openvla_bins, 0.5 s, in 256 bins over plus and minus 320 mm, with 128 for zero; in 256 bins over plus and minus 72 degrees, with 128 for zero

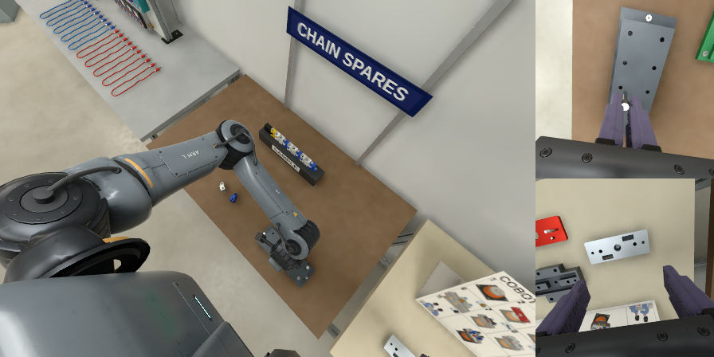R 464 535 580, 0 36 93, -68 -68 27, 94. L 48 276 769, 0 36 93, 72 -65 25, 11. Base. Head 47 69. Camera 921, 0 -36 -93

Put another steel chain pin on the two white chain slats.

128 128 128 128 128 128 255 115 82 143 128 128 128 1 128 128 128 128 128
